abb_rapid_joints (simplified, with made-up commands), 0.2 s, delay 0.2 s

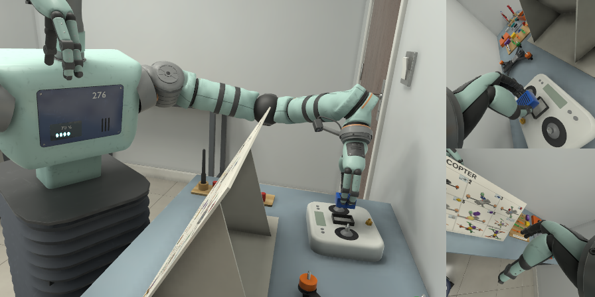R joints 147 74 -78 127 -105 112 -131, 357 -111 357, -8 0 -100, 100 0 -8, 81, tips 13 -10 103, 18 89 104, 3 90 105. L joints 57 65 -23 77 121 -90 -12, 603 345 96, 0 0 -100, -59 80 0, 22, tips 12 -22 105, 19 -56 105, 6 -56 105. Torso joints 166. Base. Camera 869 -281 402, -68 66 -32, 69 72 4
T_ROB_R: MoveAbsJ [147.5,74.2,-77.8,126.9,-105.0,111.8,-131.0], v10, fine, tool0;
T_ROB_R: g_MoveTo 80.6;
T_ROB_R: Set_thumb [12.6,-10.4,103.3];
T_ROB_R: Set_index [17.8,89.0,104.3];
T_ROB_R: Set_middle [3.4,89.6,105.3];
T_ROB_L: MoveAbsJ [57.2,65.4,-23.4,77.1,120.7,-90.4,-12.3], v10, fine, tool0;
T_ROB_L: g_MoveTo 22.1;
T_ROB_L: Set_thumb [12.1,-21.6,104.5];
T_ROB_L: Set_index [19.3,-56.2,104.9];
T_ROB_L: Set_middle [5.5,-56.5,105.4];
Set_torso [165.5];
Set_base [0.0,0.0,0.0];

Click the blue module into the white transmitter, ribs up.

T_ROB_L: MoveAbsJ [54.8,64.1,-23.1,76.6,118.6,-88.1,-15.0], v50, fine, tool0;
T_ROB_L: g_MoveTo 7.1;
T_ROB_L: Set_thumb [15.1,-46.6,95.5];
T_ROB_L: Set_index [18.0,-43.7,101.2];
T_ROB_L: Set_middle [4.5,-43.8,100.1];
Set_base [0.1,-0.1,0.0];
